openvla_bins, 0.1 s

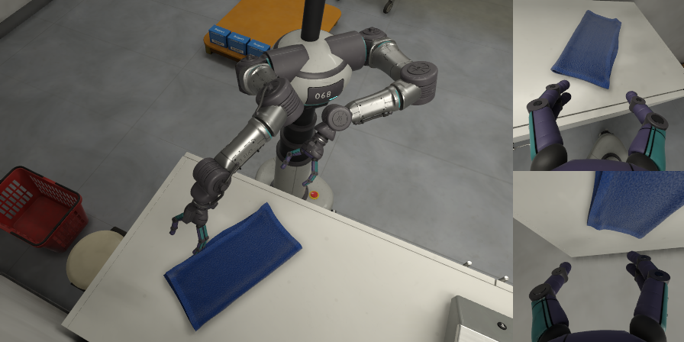R -160 156 798, -40 84 37, 82 51 -26, 60, tips 0 -36 96, 8 36 97, -8 36 97. L 97 8 892, -56 80 19, -74 -59 32, 60, tips 0 36 96, 8 -36 97, -8 -35 97. Camera 884, 0 -54 -84

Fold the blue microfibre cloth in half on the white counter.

130 122 129 126 130 127 189 128 128 128 128 128 128 128 128 128 134 122 129 126 131 127 187 128 128 128 128 128 128 128 128 128
